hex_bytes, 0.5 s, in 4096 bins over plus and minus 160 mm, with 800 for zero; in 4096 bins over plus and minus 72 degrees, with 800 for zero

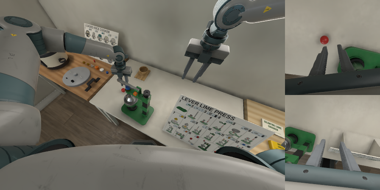R 230 351 321, 0 100 0, 92 0 -40, 42. L -139 585 466, -1 100 -3, 98 0 -18, 29. Base. Camera 702, 0 85 53, 100 0 0

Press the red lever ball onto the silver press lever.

7FE7FB7FF800800800AB984771497E8028147BEC53800800800
